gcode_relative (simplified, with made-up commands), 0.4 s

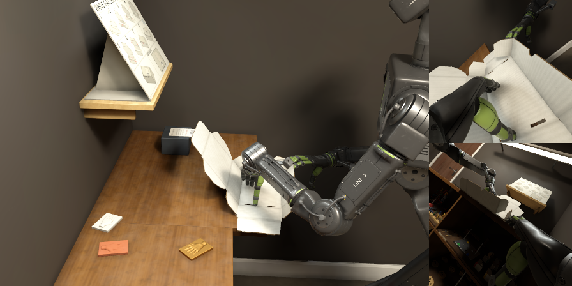R 325 -281 736, 51 51 -69, 49 48 72, 96, tips 15 -35 107, 21 129 108, 4 129 109, -13 130 106, -30 123 85. L 446 5 815, 2 -3 -100, -22 97 -3, 96, tips 15 11 122, 21 -106 124, 4 -107 125, -13 -107 122, -28 -104 102. Base. Camera 205 1295 1593, 26 -87 -42, -95 -30 3

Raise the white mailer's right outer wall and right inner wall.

T1 G91 G1 X27.5 Y14.4 Z-27.0 A3.5 B-3.6 C-0.2 S96.0
T1 M100 (little) -0.2 1.3 -0.2
T2 G91 G1 X0.1 Y0.4 Z-0.1 A0.0 B0.0 C0.0 S88.0
